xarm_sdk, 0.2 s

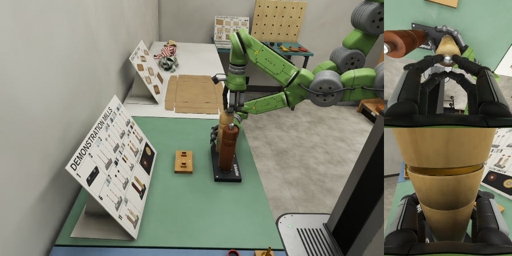R 631 -16 900, 48 87 -11, 88 -48 0, 24, tips 18 -20 146, 18 20 147, -18 20 147, -18 -20 147. L 593 -61 1026, 0 0 -100, 16 -99 0, 14, tips 19 14 146, 18 -16 146, -18 -6 143, -18 7 143. Base. Camera 787 821 1480, -4 -85 -52, -100 2 5
right.set_servo_cartesian([631.1, -16.5, 900.3, -178.8, -83.7, 60.2])
right.set_gripper_position(160)
right.move_thumb(18.4, -19.9, 146.4)
right.move_index(18.4, 19.8, 146.7)
right.move_middle(-18.4, 20.0, 146.8)
right.move_ring(-18.4, -20.0, 146.7)
left.set_servo_cartesian([593.1, -61.5, 1025.9, 179.8, -0.1, 9.2])
left.set_gripper_position(95)
left.move_thumb(18.6, 14.2, 146.4)
left.move_index(18.4, -15.9, 145.9)
left.move_middle(-18.4, -6.1, 143.1)
left.move_ring(-18.4, 6.6, 143.3)
base.move(0.0, 0.0, 0.0)

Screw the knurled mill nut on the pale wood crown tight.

right.set_servo_cartesian([631.2, -16.7, 900.2, -178.6, -83.7, 60.0])
right.set_gripper_position(163)
right.move_thumb(18.4, -20.1, 146.4)
right.move_index(18.4, 20.2, 146.8)
right.move_middle(-18.4, 20.3, 147.0)
right.move_ring(-18.4, -20.3, 146.8)
left.set_servo_cartesian([593.2, -61.6, 1025.7, 179.8, -0.1, 8.5])
left.set_gripper_position(0)
left.move_thumb(18.6, 6.2, 143.4)
left.move_index(19.4, -4.9, 142.9)
left.move_middle(-18.4, -2.5, 141.2)
left.move_ring(-18.4, 4.6, 142.3)
